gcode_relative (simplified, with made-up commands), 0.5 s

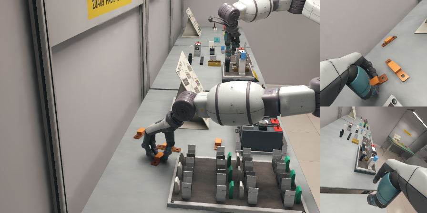R 719 -430 227, 0 0 -100, -42 -91 0, 25, tips 21 26 153, 22 89 154, 8 54 93. L 1002 370 5, 0 0 -100, -94 35 0, 21, tips 22 -35 153, 33 -77 154, 9 -77 154. Base. Camera 830 1589 660, 13 -93 -35, -99 -14 0

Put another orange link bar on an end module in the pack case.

T1 G91 G1 X0.0 Y0.0 Z0.0 A0.0 B0.0 C0.0 S24.7
T2 G91 G1 X-1.4 Y-1.0 Z15.6 A0.0 B0.0 C-0.7 S5.5
T2 M100 (thumb) 0.0 -4.3 -1.1
T2 M100 (index) -0.2 2.7 -0.3
T2 M100 (middle) 0.5 2.8 -1.2
